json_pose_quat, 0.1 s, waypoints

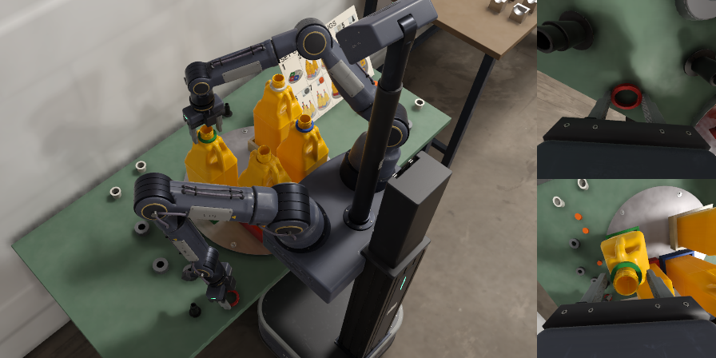R 442 158 345, 0 0 -100, -17 -99 0, 71. L 138 368 2, -20 -15 -97, 58 -82 0, 54. Base. Camera -463 775 1620, 42 -40 -81, -69 -72 0
{"right": {"position": [0.442, 0.158, 0.345], "rotation": [0.002, 0.996, -0.084, 0.001], "gripper": 0.071}, "left": {"position": [0.138, 0.368, 0.002], "rotation": [0.039, 0.945, 0.302, -0.118], "gripper": 0.054}, "base": [0.000, 0.000, 0.000]}

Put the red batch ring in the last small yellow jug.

{"right": {"position": [0.439, 0.151, 0.396], "rotation": [-0.001, 0.996, -0.084, 0.000], "gripper": 0.056}, "left": {"position": [0.147, 0.364, 0.053], "rotation": [0.038, 0.947, 0.298, -0.114], "gripper": 0.044}, "base": [0.001, 0.001, -0.001]}
